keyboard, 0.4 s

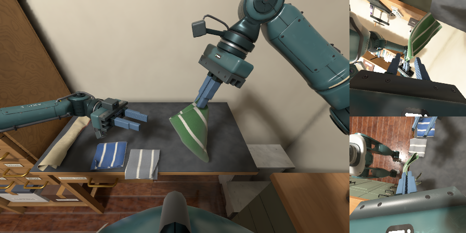R 65 209 286, -41 90 -16, -35 1 94, 3. L -102 292 299, 95 8 -30, 28 18 94, 38. Base. Head 0 42. Camera 1379, 0 67 74, 100 0 0

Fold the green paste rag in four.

R> a1 w1 q7 z2 L> d21 r8 w7 k4 e6 l2
